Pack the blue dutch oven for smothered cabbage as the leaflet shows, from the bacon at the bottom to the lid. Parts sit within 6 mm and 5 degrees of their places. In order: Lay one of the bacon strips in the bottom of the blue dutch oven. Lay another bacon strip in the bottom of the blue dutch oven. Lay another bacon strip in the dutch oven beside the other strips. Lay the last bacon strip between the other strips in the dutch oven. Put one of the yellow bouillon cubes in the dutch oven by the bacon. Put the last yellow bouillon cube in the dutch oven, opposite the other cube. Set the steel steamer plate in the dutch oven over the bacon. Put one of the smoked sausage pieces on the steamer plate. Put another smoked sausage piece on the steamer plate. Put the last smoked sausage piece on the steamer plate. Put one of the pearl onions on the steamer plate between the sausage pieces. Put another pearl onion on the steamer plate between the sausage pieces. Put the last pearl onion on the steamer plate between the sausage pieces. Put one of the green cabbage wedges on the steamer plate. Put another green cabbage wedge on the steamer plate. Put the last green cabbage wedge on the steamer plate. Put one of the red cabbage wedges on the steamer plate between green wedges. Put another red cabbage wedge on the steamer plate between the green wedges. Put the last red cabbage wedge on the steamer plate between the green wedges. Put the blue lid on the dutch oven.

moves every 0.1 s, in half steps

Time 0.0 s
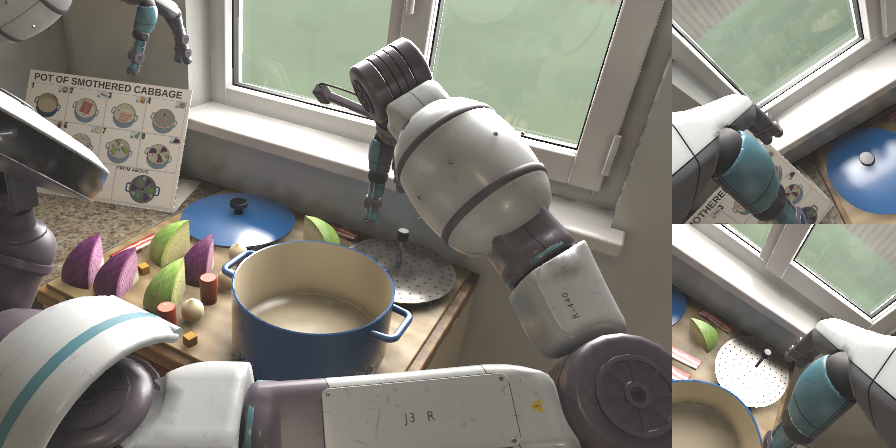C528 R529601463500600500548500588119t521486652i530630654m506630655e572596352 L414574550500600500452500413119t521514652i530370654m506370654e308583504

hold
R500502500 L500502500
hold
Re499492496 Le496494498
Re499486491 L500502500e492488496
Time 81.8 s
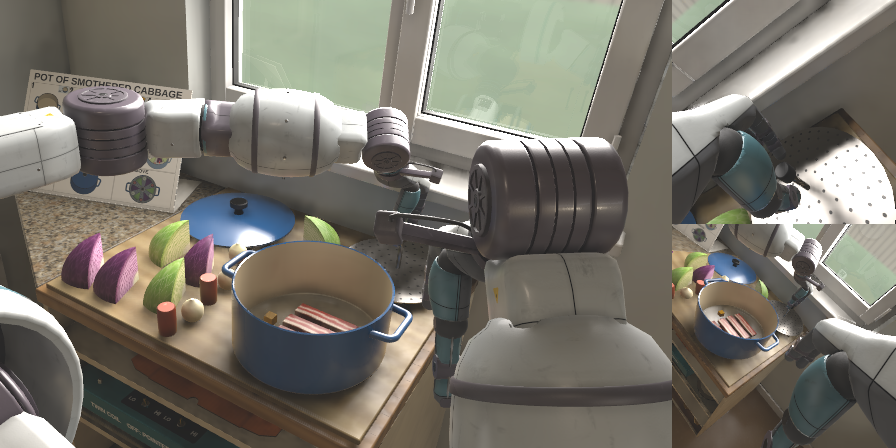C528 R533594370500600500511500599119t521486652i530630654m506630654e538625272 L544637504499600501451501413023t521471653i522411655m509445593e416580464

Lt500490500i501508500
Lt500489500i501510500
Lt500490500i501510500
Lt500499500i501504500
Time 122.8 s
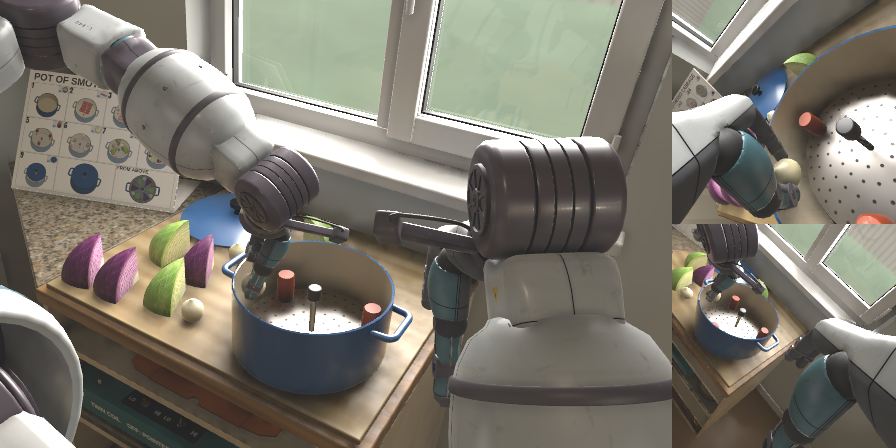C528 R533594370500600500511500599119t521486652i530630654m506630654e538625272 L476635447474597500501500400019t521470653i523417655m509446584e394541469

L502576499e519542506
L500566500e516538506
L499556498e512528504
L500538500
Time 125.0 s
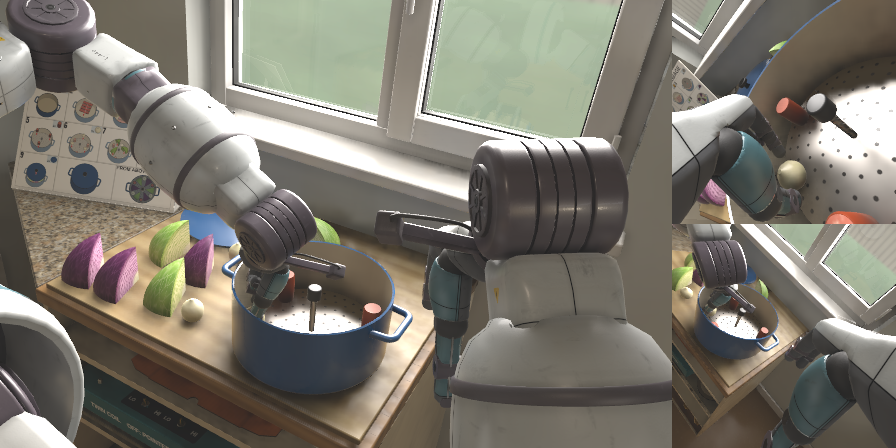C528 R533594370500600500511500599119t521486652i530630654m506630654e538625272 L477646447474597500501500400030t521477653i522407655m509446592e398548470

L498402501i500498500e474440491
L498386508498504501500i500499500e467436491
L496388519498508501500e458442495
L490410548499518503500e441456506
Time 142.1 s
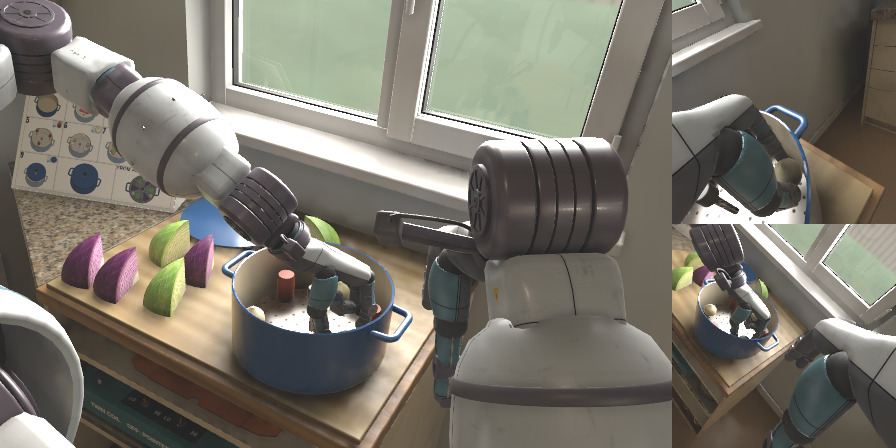C528 R533594370500600500511500599119t521486652i530630654m506630654e538625272 L514644426513597478414500449019t522471653i523417656m509445583e386555477

L500538500e503524505
L498526501t500496499i500505499
L500510500t500499500i500502500
Lt500501500i500499500
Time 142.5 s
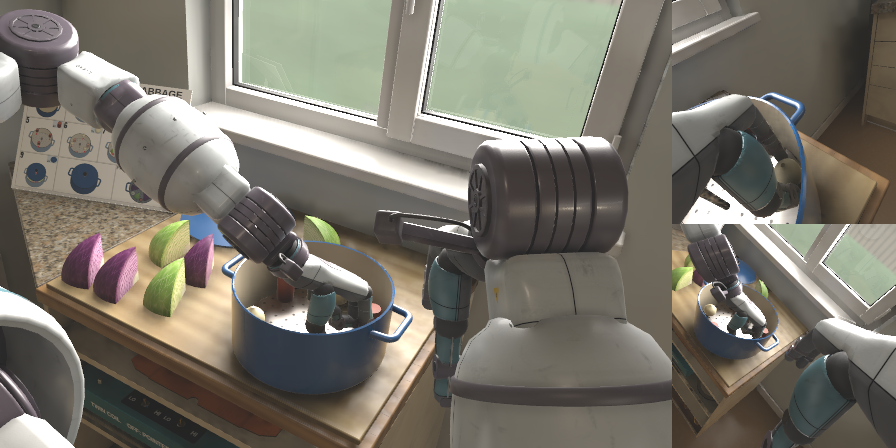C528 R533594370500600500511500599119t521486652i530630654m506630654e538625272 L514650426514597479414501449020t522471653i523416656m509445583e387559478

hold
Lt500501500i500499500
Li500499500
Lt500503500i499497500
Lt500506500i499493499m500500502
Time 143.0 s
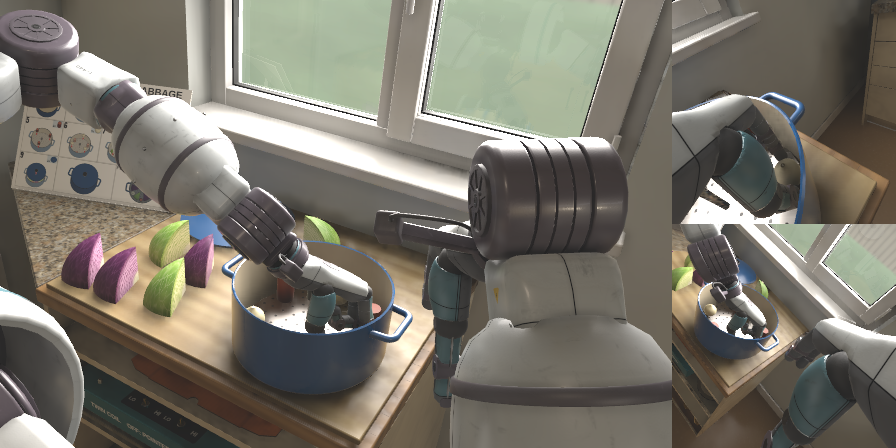C528 R533594370500600500511500599119t521486652i530630654m506630654e538625272 L514650426514597479414501449023t522473654i522414656m509445583e387559478

Lt500507500i499492499m500501506
Lt499504500i499495499m500500507
Lt499500500i500498500m499500506
hold
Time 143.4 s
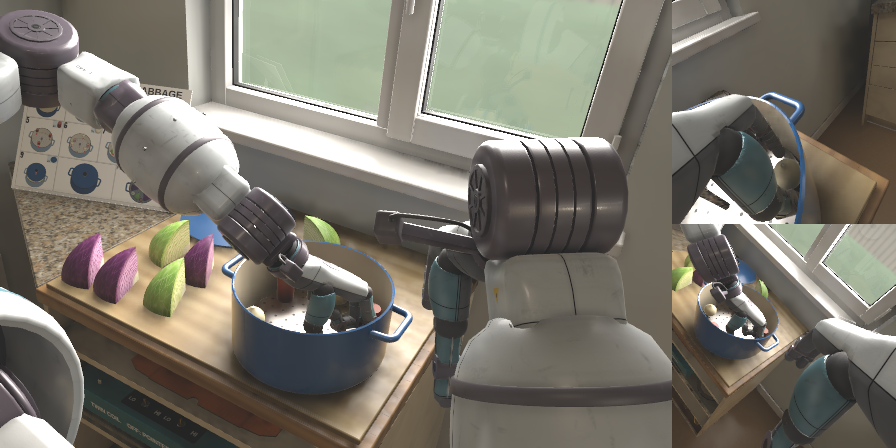C528 R533594370500600500511500599119t521486652i530630654m506630654e538625272 L514650426514597479414501449032t521479654i521407655m509445590e387559478

Lt500498500m500500502
Li500501500
Lm500500501
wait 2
L498478501
L495452503500498500500t500498500i500503500
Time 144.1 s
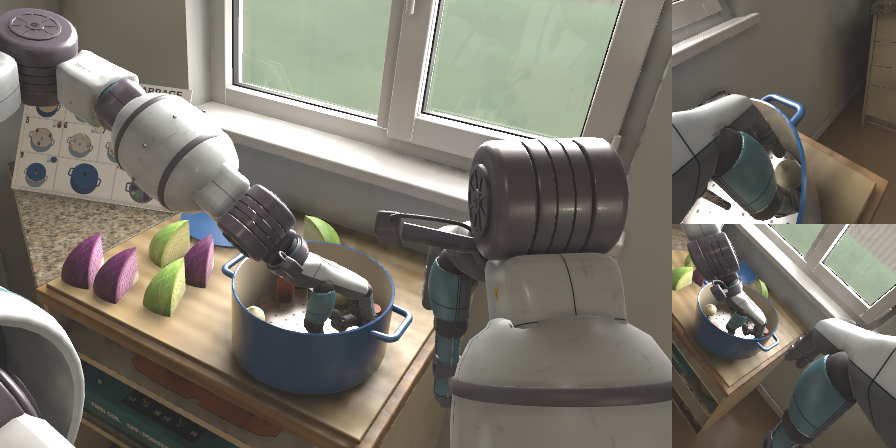C528 R533594370500600500511500599119t521486652i530630654m506630654e538626272 L514647427514597479414501449030t521477654i522407655m508446592e387558478

L485420513500492500500t500497499i500504499e474438494
L471404525501484502500t500494499i500506499m500500496
L451404546504472502500t500499500i500501500m500500501
L433426561503462505500e436436498
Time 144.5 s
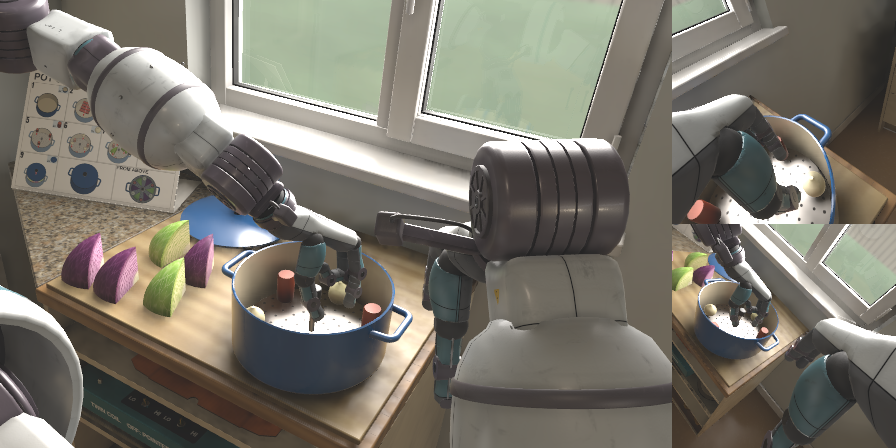C528 R533594370500600500511500599119t521486652i530630654m506630654e538626272 L506629433516597482422501437024t522473653i522411654m508446592e379546477

L420450574505456507500e436446498
L415468581506452508500i500499500e438456499
L411482583506450508500e443464498
L410484584506448508500e446466496
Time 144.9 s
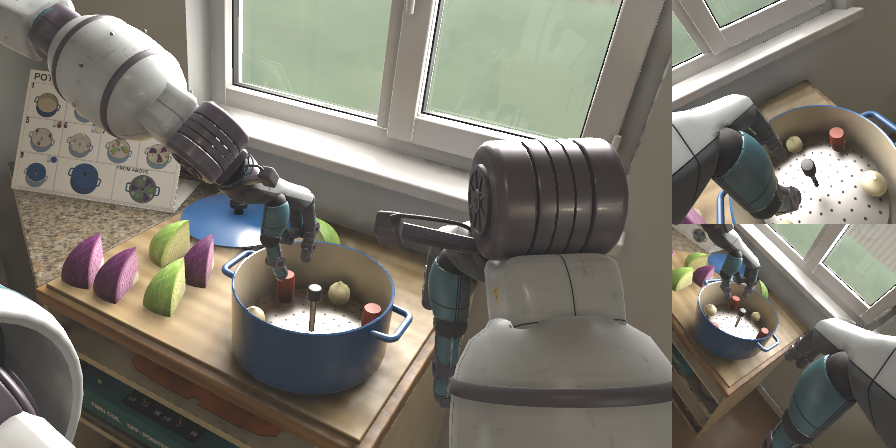C528 R533594370500600500511500599119t521486652i530630654m506630654e538626272 L489622450517598490447501415026t522474653i522410655m508446593e365537477

L410488584504448509500e451472495
L411494586502448511500e456480496
L411502586504448512500e462484497
L411508586504448512500e467490498
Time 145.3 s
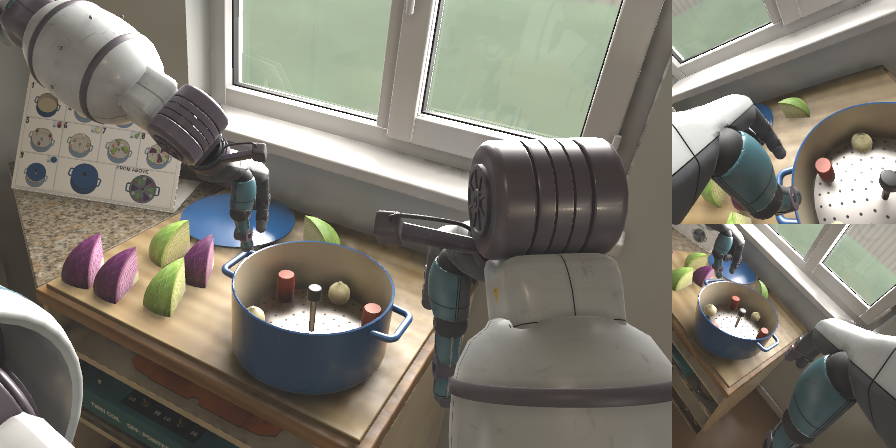C528 R533594370500600500511500599119t521486652i530630654m506630654e538626272 L471621467514599498481500402026t522474653i522410655m508446593e354532477

L412516587502448511500e468496500
L414522586501448512500e471502503
L414530586501448512500e476512507
L415534585500448510500e476512507
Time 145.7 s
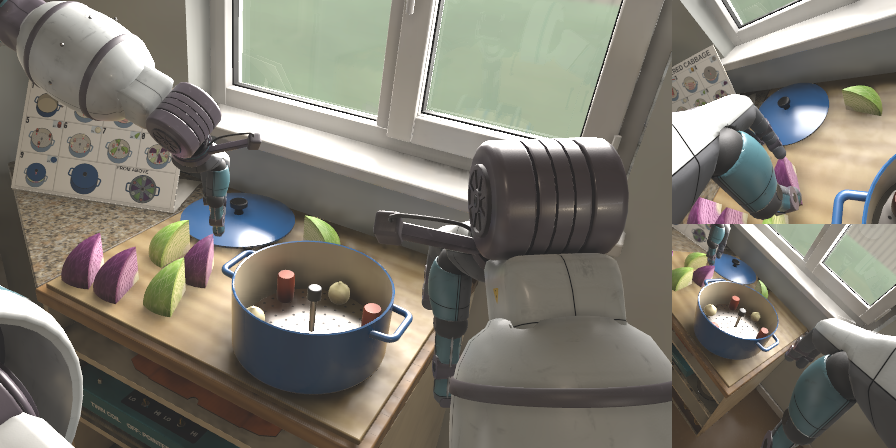C528 R533594370500600500511500599119t521486652i530630654m506630654e538626272 L455625483509600501513500401026t522474653i522410655m508446593e347533478

L415538585500448510500e477516509
L414536586498450511500e477520509
L415536585497450509500e475524510
L419534580497452509500e478526510
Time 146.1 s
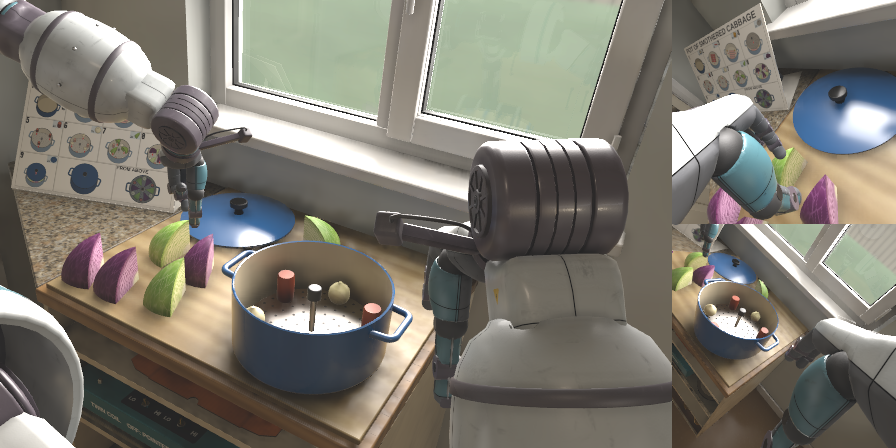C528 R533594370500600500511500599119t521486652i530630654m506630654e538626272 L436632502503600501550499413026t522474653i522410655m508446593e341537480

L433528565498462508500e484522509
L452522547499472506500e490518507
L475512527499484503500e497506502
Le503502501
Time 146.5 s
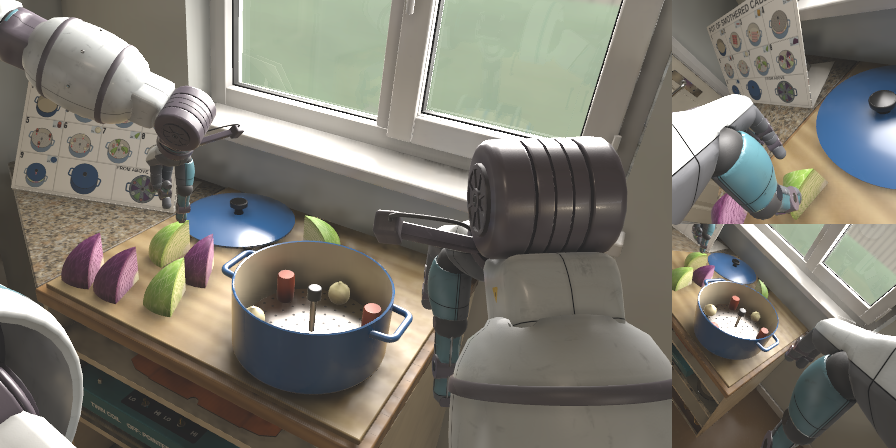C528 R533594370500600500511500599119t521486652i530630654m506630654e538626272 L427636510500600500564500423026t522474653i522410655m508446593e338541481

hold
hold
hold
L500522500
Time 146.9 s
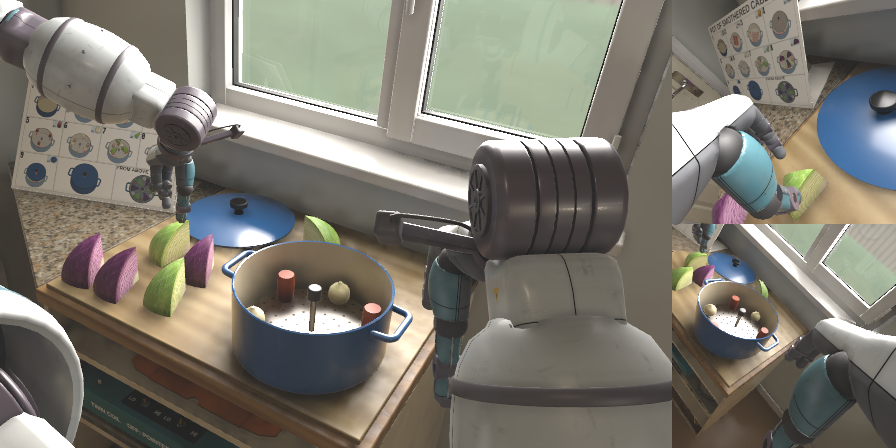C528 R533594370500600500511500599119t521486652i530630654m506630654e538625272 L427636510500600500564500423026t522474653i522410655m508446593e338541481

L500542500
L500552500501500502500
L503546501e515518507
L502538499502500499500e511514505
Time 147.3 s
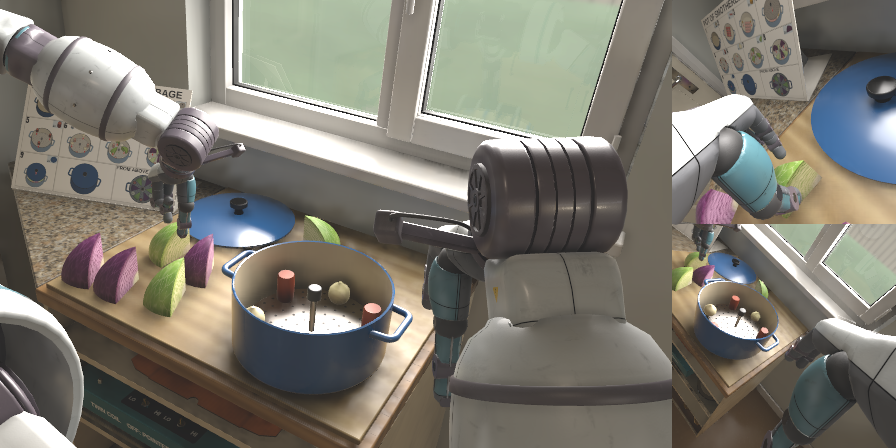C528 R533594370500600500511500599119t521486652i530630654m506630654e538625272 L428646510499600500564501423026t522474653i522410655m508446593e341545483

L499528498
L497514499
hold
hold
Lt500496500i500503500
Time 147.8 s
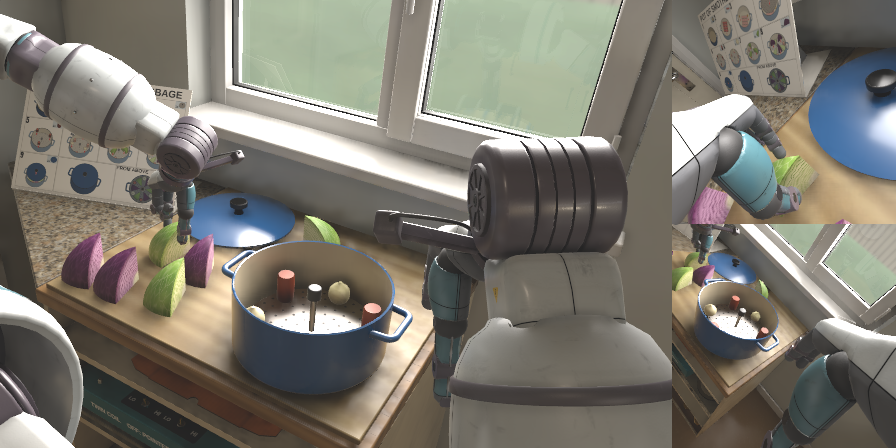C528 R533594370500600500511500599119t521486652i530630654m506630654e538625272 L427648510500600501564501423026t522474653i522410655m508446593e341547483

Lt500493500i501507500
Lt500490500i501510500
Lt500489500i501511500
Lt500497500i500505500
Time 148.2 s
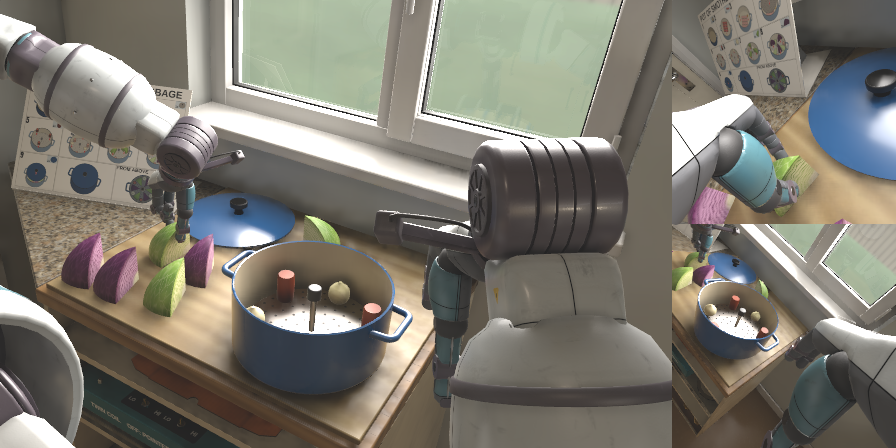C528 R533594370500600500511500599119t521486652i530630654m506630654e538625272 L427648510500600501564501423012t522464653i523419655m508446593e341547483

Lt500498499i500503499m500500499
Lt500492497i501508497m500501496
Lt501487496i502512496
Lm500500496
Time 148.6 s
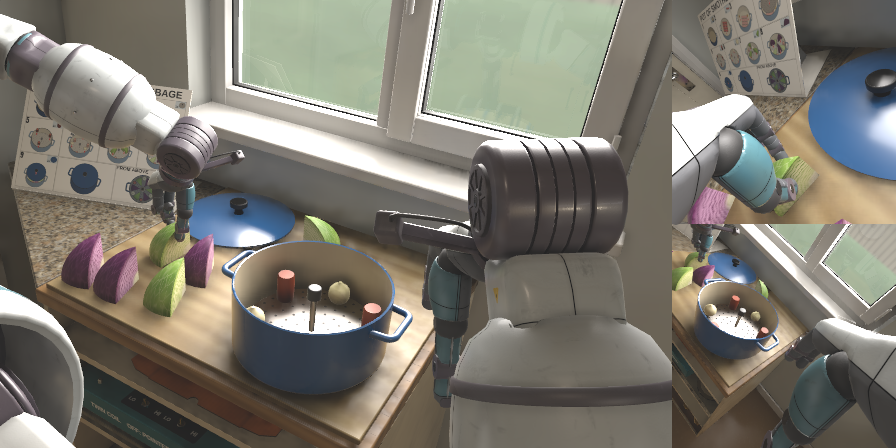C528 R533594370500600500511500599119t521486652i530630654m506630654e538626272 L427648510500600501564501423008t522463652i523421654m509446590e341547483

Lt501487497i502512497m500500496
Lt501487497i502513497m500500496
Lm500500496
Lt502485496i502514496m500500496
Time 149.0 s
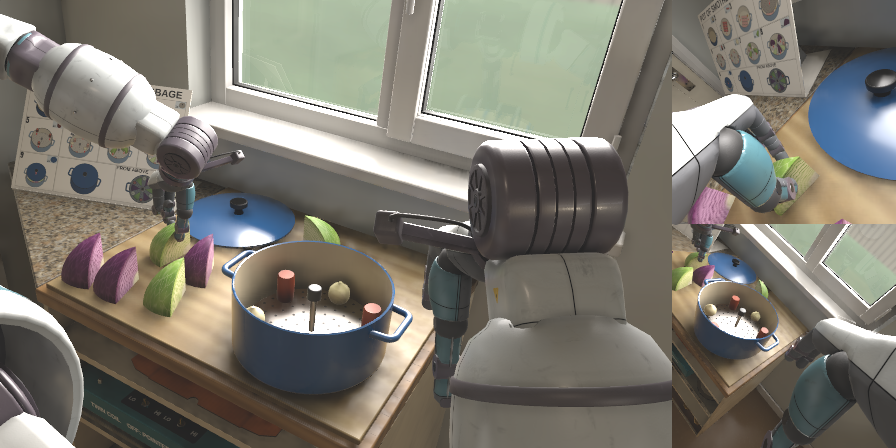C528 R533594370500600500511500599119t521486652i530630654m506630654e538625272 L427648510500600501564501423008t521462653i524422654m509446585e341547483

L500496500i502515496m500500496
L502482499500508500500m500500496
L505464497500518500500
L513438491500536500500m500499498e471462486
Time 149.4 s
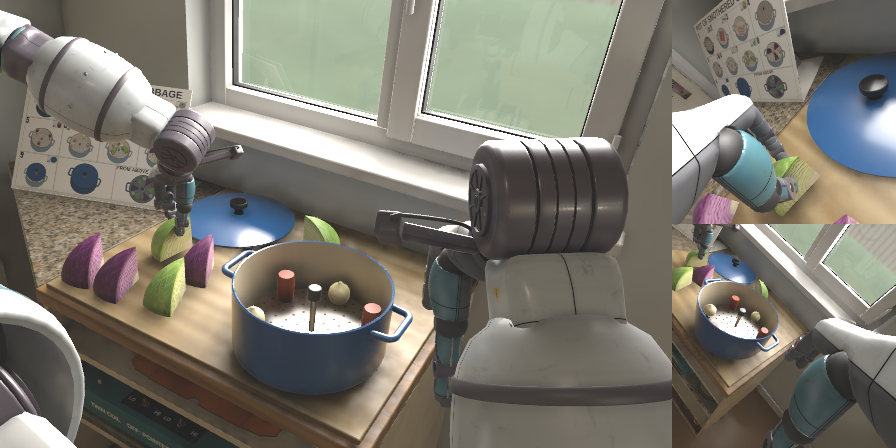C528 R533594370500600500511500599119t521486652i530630654m506630654e538626272 L428644510499600501557501418008t522462653i524422655m509446580e339545483

L525420480500550500500e458472488
L541412472500560500500e455486492
L554420463499564498500e465488492
L569426455499566498500e485476489
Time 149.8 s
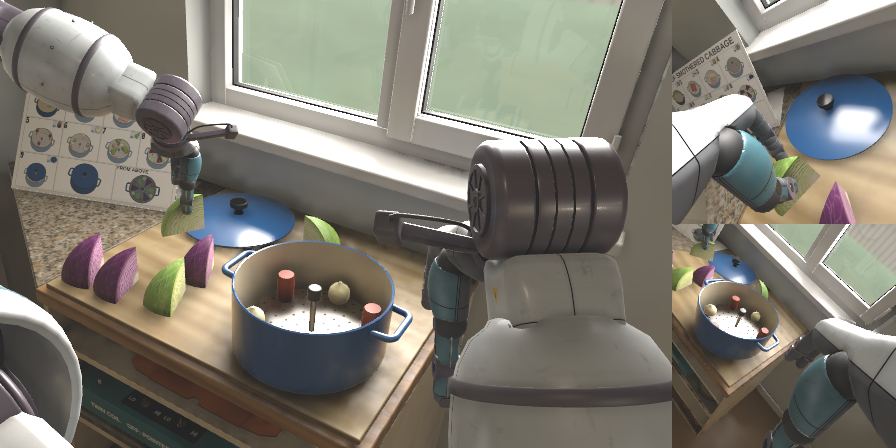C528 R533594370500600500511500599119t521486652i530630654m506630654e538626272 L437627504500600501519501402008t522462653i524422655m509445579e332540480

L577432449499566498500e496472488
L582440443499566498500e506478491
L585440444501564497500e510482493
L585450444501564497500e515490497
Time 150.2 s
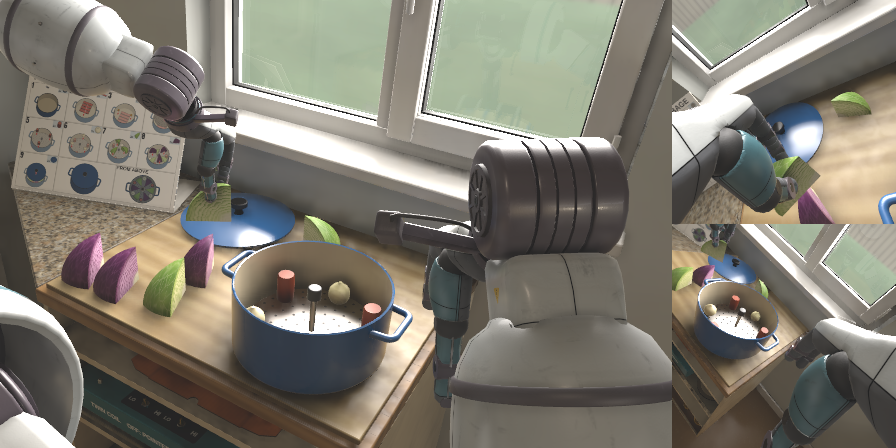C528 R533594370500600500511500599119t521486652i530630654m506630654e538625272 L454614492499600502473501404008t522462653i524422655m509445579e333535478

L585458444499566498500e519496499
L587466443499566498500e523498501
L587472443498566497500e528508505
L587480443498566497500e533518509
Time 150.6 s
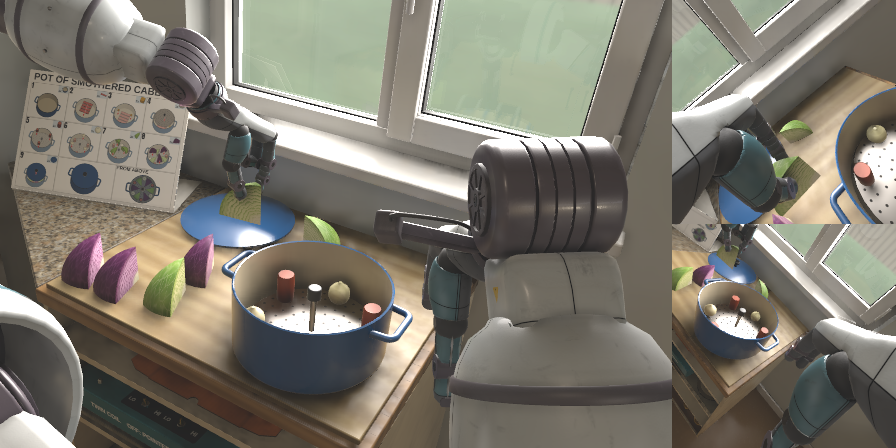C528 R533594370500600500511500599119t521486652i530630654m506630654e538625272 L471608481500600502433501426008t522462653i524422655m509445579e339534478

L586488445496566498500e541524510
L586496445496566498500e548526510
L588500444498566497500e557534512
L585510444498566497500e562542513
